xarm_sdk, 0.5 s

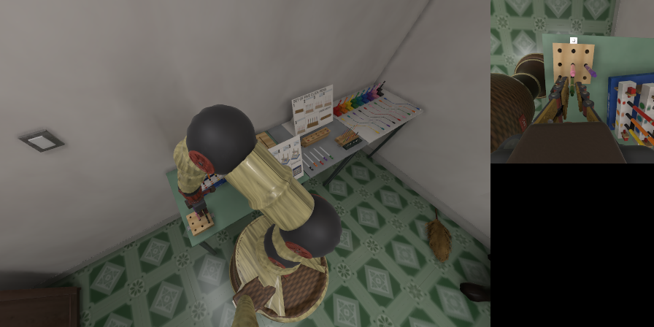R 392 168 134, 1 3 -100, 100 0 1, 15. Camera 35 152 969, 47 -33 -82, -58 -82 0
arm.set_servo_cartesian([392.0, 167.8, 134.2, 179.4, -1.9, 89.8])
arm.set_gripper_position(98)

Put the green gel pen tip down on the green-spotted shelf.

arm.set_servo_cartesian([392.6, 168.4, 146.4, 179.4, -1.9, 89.8])
arm.set_gripper_position(56)
